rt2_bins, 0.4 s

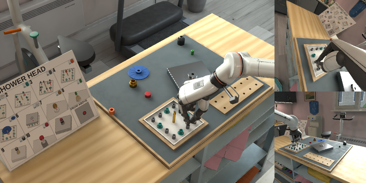R 475 138 923, 0 -1 -100, 71 70 -1, 0, tips 21 58 175, 24 75 179, 9 63 91, -14 60 81, -31 58 74. Base. Camera -119 938 2008, 54 -48 -69, -67 -75 0

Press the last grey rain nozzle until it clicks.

0 129 105 127 128 128 128 254 128 128 128 128 128 128 128 128 131 128 127 130 129 127 132 128 128 128
